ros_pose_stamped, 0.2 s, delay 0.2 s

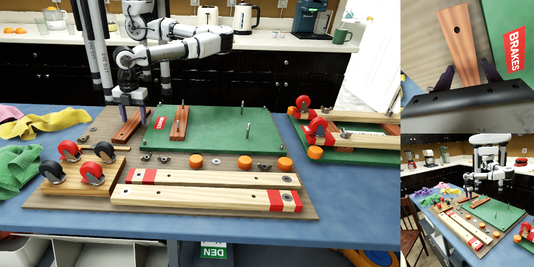R 517 -171 832, 0 0 -100, 70 71 0, 64. Base. Camera 1288 -400 1263, -70 47 -54, 55 83 2
pose: {position: {x: 0.5169, y: -0.1715, z: 0.8324}, orientation: {x: 0.379, y: 0.925, z: 0.003, w: 0.000}}
gripper: {position: 0.0642}
base: {forward: 0.0000, left: 0.0000, turn_left: 0.000}

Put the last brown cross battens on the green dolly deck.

pose: {position: {x: 0.5168, y: -0.1719, z: 0.8246}, orientation: {x: 0.379, y: 0.925, z: 0.002, w: 0.001}}
gripper: {position: 0.0242}
